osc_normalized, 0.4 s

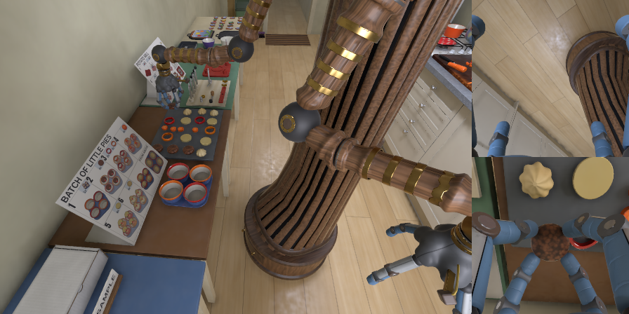R 536 -586 91, 0 0 -100, 91 41 0, 50, tips 0 -35 178, 35 0 178, 0 35 179, -35 0 179. L 110 588 224, 0 0 -100, 97 -25 0, 195, tips 0 110 179, 110 0 179, 0 -110 179, -110 0 179. Base. Camera 580 623 841, -23 -66 -72, -94 34 -1

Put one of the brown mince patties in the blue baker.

[0.016, 0.583, 0.039, 0.000, 0.000, 0.000, 0.64, 0.000, 0.000, 0.000, 0.000, 0.000, 0.000, 0.000, 0.000, 0.000, 0.000, 0.000, 0.000, -0.002, 0.003, -0.001, 0.000, 0.000, 0.000, -1.00, 0.000, 0.000, 0.000, 0.000, 0.000, 0.000, 0.000, 0.000, 0.000, 0.000, 0.000, 0.000, 0.000, 0.000, 0.000]
